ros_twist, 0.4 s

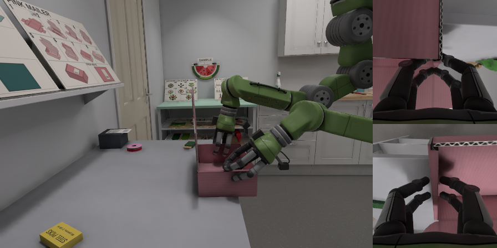R 544 -146 908, 22 1 -97, -4 100 0, 19, tips 18 -17 144, 18 17 144, -18 18 144, -18 -17 144. L 523 101 938, 80 1 -60, -1 100 -1, 3, tips 17 13 146, 18 -7 146, -18 -6 146, -18 3 145. Base. Camera 588 723 1215, 9 -97 -22, -100 -8 -4

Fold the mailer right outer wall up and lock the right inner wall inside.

right_twist: {linear: {x: -0.008, y: 0.001, z: 0.039}, angular: {x: 0.04, y: -0.72, z: 0.00}}
right_gripper: {position: 0.033}
right_thumb: {thumb_x: 0.000, thumb_y: -0.008, thumb_z: 0.001}
right_index: {index_x: 0.000, index_y: 0.009, index_z: 0.002}
right_middle: {middle_x: 0.000, middle_y: 0.006, middle_z: 0.002}
right_ring: {ring_x: 0.000, ring_y: -0.009, ring_z: 0.001}
left_twist: {linear: {x: -0.001, y: 0.000, z: 0.001}, angular: {x: 0.00, y: 0.00, z: 0.00}}
left_gripper: {position: 0.000}
left_thumb: {thumb_x: 0.000, thumb_y: 0.000, thumb_z: 0.000}
left_index: {index_x: 0.000, index_y: 0.000, index_z: 0.000}
left_middle: {middle_x: 0.000, middle_y: 0.000, middle_z: 0.000}
left_ring: {ring_x: 0.000, ring_y: 0.000, ring_z: 0.000}
cmd_vel: {linear: {x: 0.000, y: 0.000}, angular: {z: 0.000}}
